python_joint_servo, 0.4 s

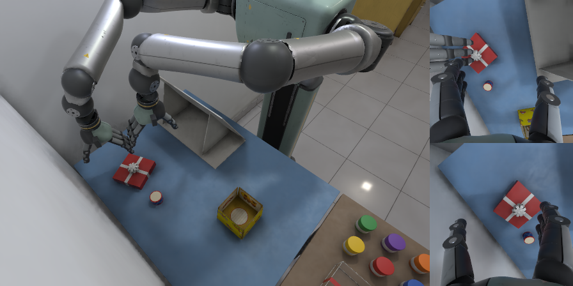R joints 105 20 -128 62 -66 25 -24, 677 -243 137, 2 -1 -100, -92 39 -2, 126, tips 0 -76 145, 23 74 147, 0 74 146, -23 74 146. L joints 105 -7 -103 74 -71 17 152, 534 -149 203, 5 -15 -99, -93 36 -10, 126, tips 0 76 145, 23 -74 147, 0 -74 147, -23 -74 147. Torso joints 726. Base. Camera 746 366 826, -41 -43 -81, -70 72 -3
right.servo_j([1.824, 0.354, -2.226, 1.081, -1.151, 0.445, -0.419])
right.gripper.move(0.126)
right.move_thumb(0.000, -0.076, 0.145)
right.move_index(0.023, 0.074, 0.147)
right.move_middle(0.000, 0.074, 0.146)
right.move_ring(-0.023, 0.074, 0.146)
left.servo_j([1.836, -0.123, -1.794, 1.285, -1.231, 0.292, 2.647])
left.gripper.move(0.126)
left.move_thumb(0.000, 0.076, 0.145)
left.move_index(0.023, -0.074, 0.147)
left.move_middle(0.000, -0.074, 0.147)
left.move_ring(-0.023, -0.074, 0.147)
torso.move(0.726)
base.move(0.000, 0.000, 0.000)

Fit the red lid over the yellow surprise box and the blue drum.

right.servo_j([1.815, 0.444, -2.125, 1.239, -1.147, 0.314, -0.167])
right.move_thumb(0.000, -0.075, 0.145)
right.move_index(0.023, 0.073, 0.147)
right.move_ring(-0.023, 0.075, 0.146)
left.servo_j([1.840, 0.031, -1.809, 1.418, -1.234, 0.267, 2.530])
left.gripper.move(0.110)
left.move_thumb(0.000, 0.063, 0.145)
left.move_index(0.023, -0.062, 0.147)
left.move_middle(0.000, -0.062, 0.147)
left.move_ring(-0.023, -0.061, 0.147)
